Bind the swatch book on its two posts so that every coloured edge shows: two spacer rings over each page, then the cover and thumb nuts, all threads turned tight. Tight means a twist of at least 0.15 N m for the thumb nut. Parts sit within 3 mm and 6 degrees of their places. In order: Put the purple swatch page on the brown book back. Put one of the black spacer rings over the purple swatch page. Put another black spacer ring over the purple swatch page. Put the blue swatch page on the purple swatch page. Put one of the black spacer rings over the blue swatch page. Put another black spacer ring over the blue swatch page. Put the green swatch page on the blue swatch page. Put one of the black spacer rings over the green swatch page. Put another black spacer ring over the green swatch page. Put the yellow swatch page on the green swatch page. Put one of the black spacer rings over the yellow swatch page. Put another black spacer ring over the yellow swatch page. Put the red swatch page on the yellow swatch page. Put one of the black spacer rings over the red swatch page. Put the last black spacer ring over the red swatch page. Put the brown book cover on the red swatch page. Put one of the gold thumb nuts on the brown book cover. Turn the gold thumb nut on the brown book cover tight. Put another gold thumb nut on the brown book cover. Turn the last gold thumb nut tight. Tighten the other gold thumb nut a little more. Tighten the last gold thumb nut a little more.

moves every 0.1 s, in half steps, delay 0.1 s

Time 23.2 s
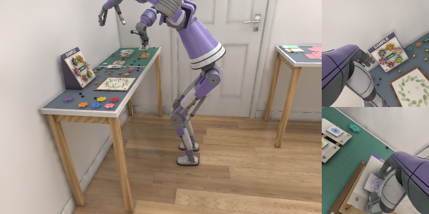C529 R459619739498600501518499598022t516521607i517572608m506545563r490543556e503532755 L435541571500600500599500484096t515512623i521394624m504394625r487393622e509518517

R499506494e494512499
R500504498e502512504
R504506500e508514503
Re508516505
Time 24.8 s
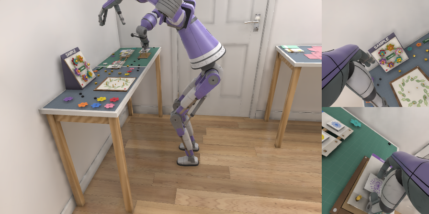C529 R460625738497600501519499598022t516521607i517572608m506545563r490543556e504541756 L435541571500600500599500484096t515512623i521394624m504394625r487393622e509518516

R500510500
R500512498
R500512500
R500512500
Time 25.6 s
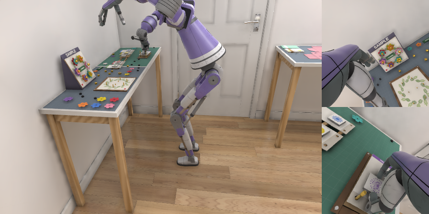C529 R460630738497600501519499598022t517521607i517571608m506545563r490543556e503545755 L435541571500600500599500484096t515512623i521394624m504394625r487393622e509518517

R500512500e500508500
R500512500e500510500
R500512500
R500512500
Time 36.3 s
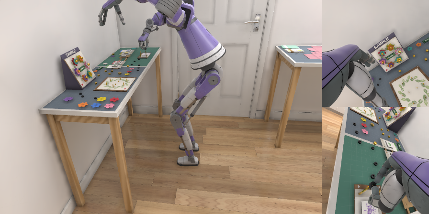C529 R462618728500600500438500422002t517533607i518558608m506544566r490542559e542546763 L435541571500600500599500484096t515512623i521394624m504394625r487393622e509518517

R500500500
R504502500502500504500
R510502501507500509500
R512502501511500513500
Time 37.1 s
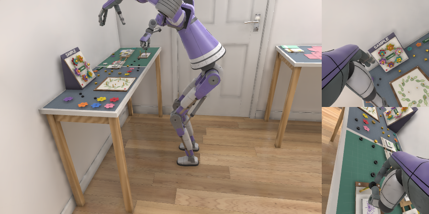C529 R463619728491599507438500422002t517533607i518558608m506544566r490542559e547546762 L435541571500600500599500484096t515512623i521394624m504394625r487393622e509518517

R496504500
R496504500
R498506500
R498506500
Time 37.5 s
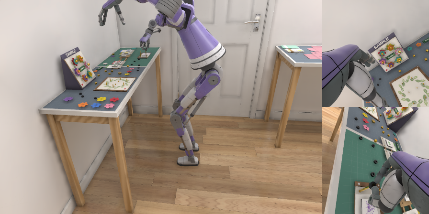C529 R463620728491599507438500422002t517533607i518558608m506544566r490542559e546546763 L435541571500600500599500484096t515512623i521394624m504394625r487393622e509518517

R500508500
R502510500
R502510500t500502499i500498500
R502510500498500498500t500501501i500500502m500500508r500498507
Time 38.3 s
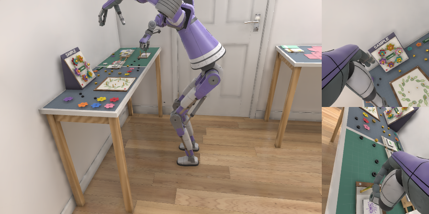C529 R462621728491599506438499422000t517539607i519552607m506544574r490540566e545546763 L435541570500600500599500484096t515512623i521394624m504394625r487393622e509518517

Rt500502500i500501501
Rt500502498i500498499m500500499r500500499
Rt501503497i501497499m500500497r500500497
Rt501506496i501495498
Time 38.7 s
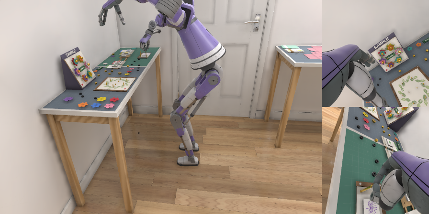C529 R463621728491599506438499422000t517540607i519552607m507544573r490540565e546546763 L435541570500600500599500484096t515512623i521394624m504394625r487393622e509518517

Rm500500497r500500497
Rm500500497r500500497
Ri500496498m500500497
Rm500500497r500500497
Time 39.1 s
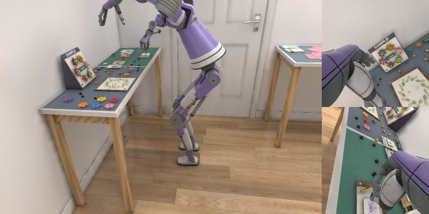C529 R463621728491599506437499422000t517540606i520551606m507544570r490540562e546546763 L435541571500600500599500484096t515512623i521394624m504394625r487393622e509518517

Rm500500497r500501497
Rt501505498i501496499m500500497
Rt501503499i501498500
Rr500501500
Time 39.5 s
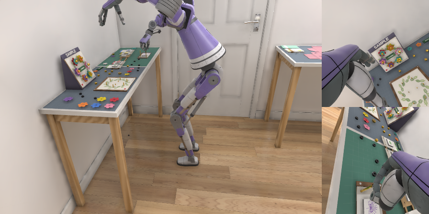C529 R463621728491599506438499422000t517540606i520551607m507544566r490541558e546546763 L435541570500600500599500484096t515512623i521394624m504394625r487393622e509518517

R510498505500498500500t500502499i500499500m500500501r500501501
R529492509498494498500t500496500i499505501m500500504r500500504
R551484515498490496500t500490500i498513501m500500506r500499506
R568474519497486494500t500488501i498514500m500500506r500499506
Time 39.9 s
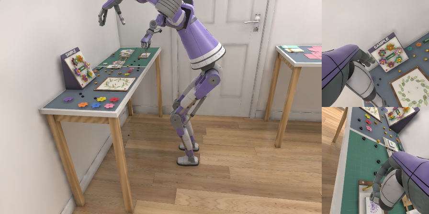C529 R467620729492600506440500420000t518538606i520554607m507544568r490541561e548546762 L435541571500600500599500484096t515512623i521394624m504394625r487393622e509518517

R578478522497484494500i498510500m500500505r500499504
R580490524495484491500t500496500
R566518519495482491500
R543554512495482491500
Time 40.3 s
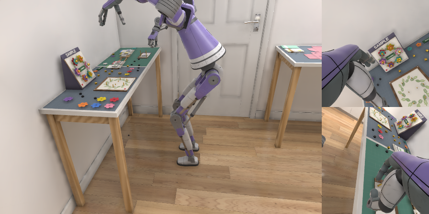C529 R483617734496600502449500414012t517528607i517566608m507544574r490540566e561544759 L435541570500600500599500484096t515512623i521394624m504394625r487393622e509518517

R517572506497488494500
R506566503498492496500
R504544502
R502518500
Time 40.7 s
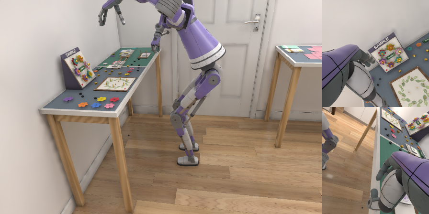C529 R487630735500600500457500410012t518528606i517566608m507544574r490540566e558545760 L435541571500600500599500484096t515512623i521394624m504394625r487393622e509518517

R500504500
hold
hold
R494488499500516500500e516502498
R488478497500532500500e529500493
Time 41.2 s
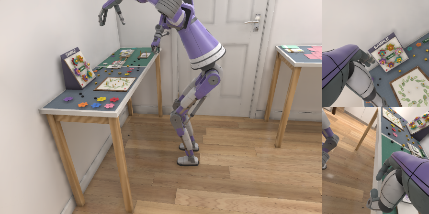C529 R487631735500600500457500410012t518528606i517566608m507544574r490540566e556545761 L435541571500600500599500484096t515512623i521394624m504394625r487393622e509518517

R486474495500538500500e531498491
R486474497500538500500
R486474497500538500500
R486474497500538500500
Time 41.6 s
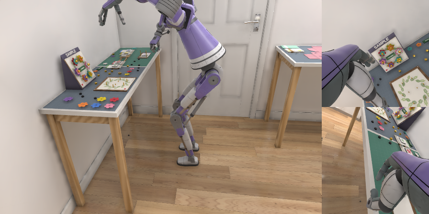C529 R484626734500600500436500423012t518528606i517566608m507544574r490540566e562545759 L435541570500600500599500484096t515512623i521394624m504394625r487393622e509518517

R486474497500538500500
R486476497500538500500
R486474495500538500500
R486476495500538500500
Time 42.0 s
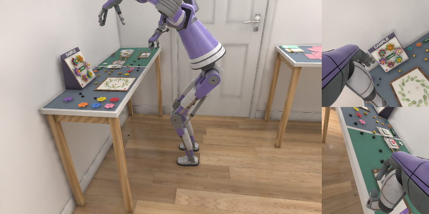C529 R482621734500600500417501444012t518528606i517566608m507544574r490540566e566542758 L435541571500600500599500484096t515512623i521394624m504394625r487393622e509518517

R486484495500538500500
R484494496500540500500e502504500
R488510497500540500500e498512502
R492522499500538500500e496514504
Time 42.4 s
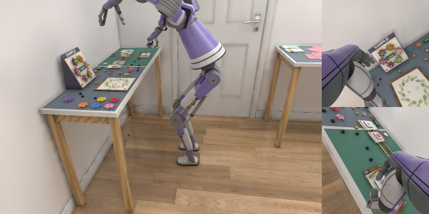C529 R479618733501600501405501469012t518528606i517566608m507544574r490540566e567541757 L435541570500600500599500484096t515512623i521394624m504394625r487393622e509518517

R496528498500538500500e493516505
R498530500500540500500e491518505
R498528500500538502500e487520505
R500532500500536500500
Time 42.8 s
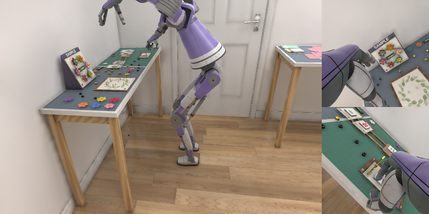C529 R477623732501600500400501496012t518528606i517566608m507544574r490540566e566545758 L435541571500600500599500484096t515512623i521394624m504394625r487393622e509518517

R498532500500528500500
R498536500500518500500e469502511
R500526500e477498508
R502510500500502500500
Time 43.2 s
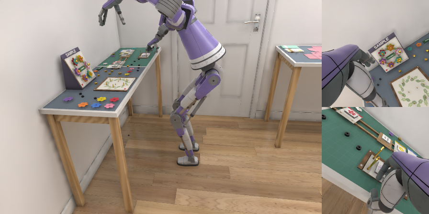C529 R477630732500600500401500516012t518528606i517566608m507544574r490540566e561547759 L435541571500600500599500484096t515512623i521394624m504394625r487393622e509519517

hold
R500500500
hold
hold
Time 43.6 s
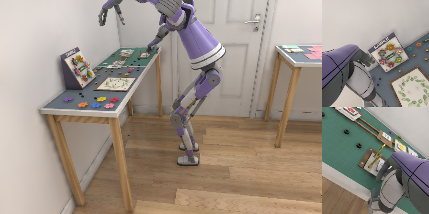C529 R477631732500600500402500517012t518528606i517566608m507544574r490540566e560547760 L435541571500600500599500484096t515512623i521394624m504394625r487393622e509518517

R513492509500492500500
R528486521500482500500
R539482528500474500500
R541484530500472500500
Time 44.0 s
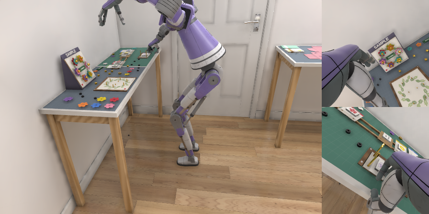C529 R480630734500600500401500512012t518528606i517566608m507544574r490540566e564546758 L435541571500600500599500484096t515512623i521394624m504394625r487393622e509518517

R530502523500480502500
R515522512
R506522505500496500500
hold
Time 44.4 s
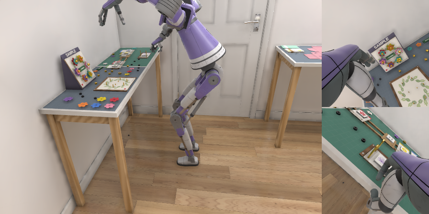C529 R486630739500600500400500497012t518528606i517566608m507544574r490540566e570541756 L435541570500600500599500484096t515512623i521394624m504394625r487393622e509518517

hold
hold
R498498502500516500500
R496498504500532500500
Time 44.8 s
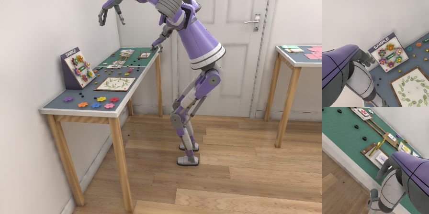C529 R486631739500600500400500496012t518528606i517566608m507544574r490540566e570541756 L435541571500600500599500484096t515512623i521394624m504394625r487393622e509518517

R493496505500540500500
R493496505500540500500
R495496508500540500500
R495496506500538500500e481502508
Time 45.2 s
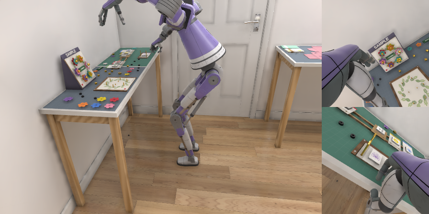C529 R485631740500600500402500522012t518528606i517566608m507544574r490540566e572546755 L435541571500600500599500484096t515512623i521394624m504394625r487393622e509518517

R495496506500538498500e466490515
R494496503500538498500
R493496505500540500500e464502514
R493494505500540500500
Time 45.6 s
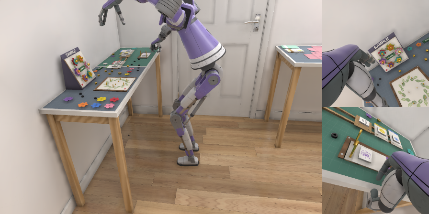C529 R484630741500600500411500545012t518528606i517566608m507544574r490540566e567546757 L435541571500600500599500484096t515512623i521394624m504394625r487393622e509518517

R495496506500538500500e454498517
R493498505500538500500
R493498505500538500500
R493496505502540500500
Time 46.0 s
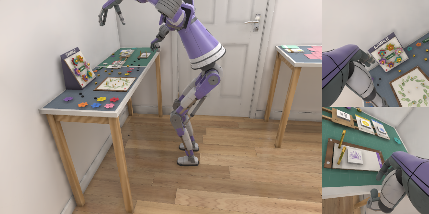C529 R483629742500600500430500571012t518528606i517566608m507544574r490540566e558546760 L435541571500600500599500484096t515512623i521394624m504394625r487393622e509518517

R495496506500538498500
R493496505500538498500
R493496505500538500500
R493496505502540500500
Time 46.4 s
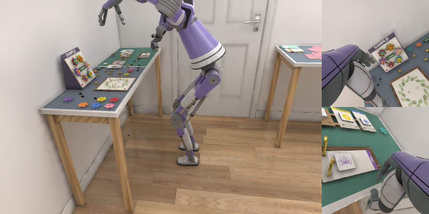C529 R482628743500600500449500586012t518528606i517566608m507544574r490540566e549547762 L435541571500600500599500484096t515512623i521394624m504394625r487393622e509518517

R495496506500540498500
R493498505500540498500
R493500505500540500500
R495504506500536500500
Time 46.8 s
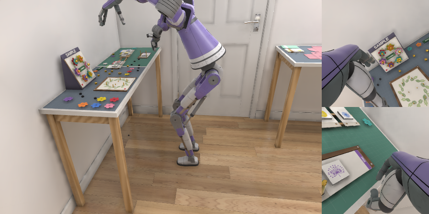C529 R480627745500600500480500598012t518528606i517566608m507544574r490540566e539548763 L435541571500600500599500484096t515512623i521394624m504394625r487393622e509518517

R495516506500526500500
R495528506500516498500
R498524504
R498510502500502500500
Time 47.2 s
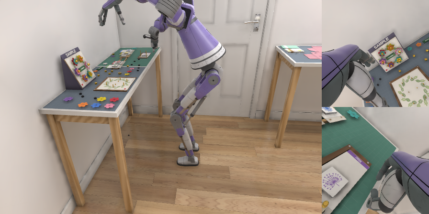C529 R479630746500600500500500600012t518528606i517566608m507544574r490540566e531549763 L435541571500600500599500484096t515512623i521394624m504394625r487393622e509518517

R500500500
hold
R500496500500498500500
R500486500500484500500
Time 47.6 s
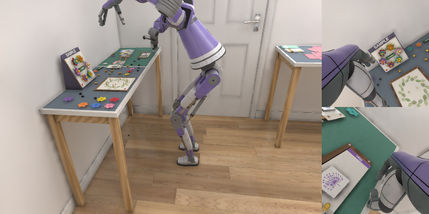C529 R479631746500600500501500600012t518528606i517566608m507544574r490540566e531549763 L435541571500600500599500484096t515512623i521394624m504394625r487393622e509518517

R502472502500470500500
R504464502500462500500
R506462503500460500500
R506464505500460500500
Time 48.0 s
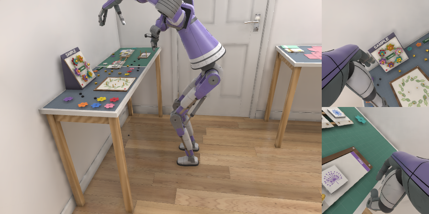C529 R480626746500600500482500598012t518528606i517566608m507544574r490540566e538548763 L435541571500600500599500484096t515512623i521394624m504394625r487393622e509518517

R507466509500460500500
R511468511500462500500e586496483
R515470514500462502500e591502477
R519474514500462502500
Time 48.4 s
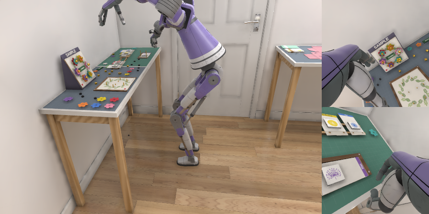C529 R481620748501600500458500591012t518528606i517566608m507544574r490540566e554546761 L435541571500600500599500484096t515512623i521394624m504394625r487393622e509518517

R518478516500464500500
R513486511500476500500
hold
hold
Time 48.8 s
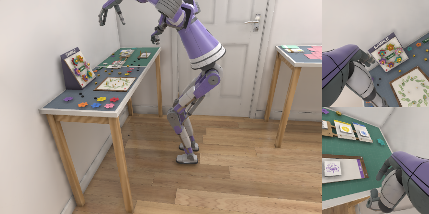C529 R485615751500600500436500576012t518528606i517566608m507544574r490540566e570546756 L435541571500600500599500484096t515512623i521394624m504394625r487393622e509518517

hold
B501500499
B506504490
B516510474
